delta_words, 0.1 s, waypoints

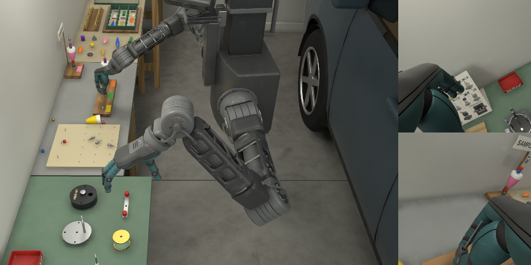R -398 1262 1751, -16 97 -18, -73 1 68, 3, tips 15 33 125, 16 57 126, 7 45 62, -10 43 56. L -129 837 800, 0 100 0, 99 0 15, 96, tips 15 12 123, 21 -106 124, 4 -106 125, -13 -107 122. Base. Camera 1389, 2 65 76, 100 -4 0

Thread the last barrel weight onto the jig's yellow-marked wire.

R down 71 tipaway 0 close 3t502516495i503487495m500500500r500499500 L right 0 B500500500
